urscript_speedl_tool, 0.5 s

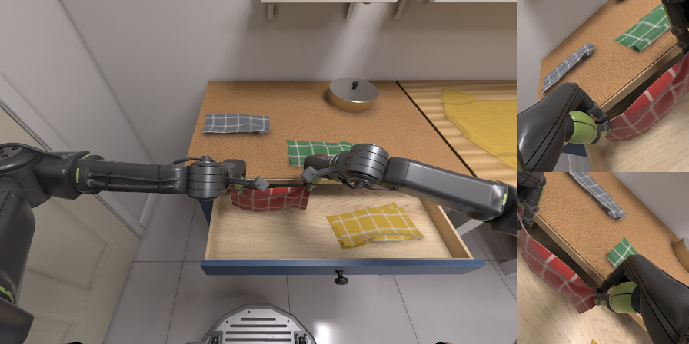R 139 489 358, -8 100 -2, -27 0 96, 0, tips 14 41 126, 17 55 127, 7 45 63, -10 43 56, -22 42 51. L -48 499 356, 10 99 7, -17 8 -98, 0, tips 14 -39 125, 16 -53 126, 7 -45 63, -10 -43 56, -22 -42 51. Base. Head 0 50. Camera 1307, 0 77 64, 100 0 0

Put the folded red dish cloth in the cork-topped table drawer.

speedl(in_tool([0.004, -0.032, 0.061, 0.01, 0.00, -0.07]), a=5) # right
rq_move(255) # right
set_thumb([0.000, 0.000, 0.000]) # right
set_index([0.000, 0.000, 0.000]) # right
set_middle([0.000, 0.000, 0.000]) # right
set_ring([0.000, 0.000, 0.000]) # right
set_little([0.000, 0.000, 0.000]) # right
speedl(in_tool([-0.001, 0.033, 0.056, -0.06, -0.01, 0.01]), a=5) # left
rq_move(255) # left
set_thumb([0.000, 0.000, 0.000]) # left
set_index([0.000, 0.000, 0.000]) # left
set_middle([0.000, 0.000, 0.000]) # left
set_ring([0.000, 0.000, 0.000]) # left
set_little([0.000, 0.000, 0.000]) # left
set_base([0.000, 0.000, 0.000])
set_head([0.00, 0.00])
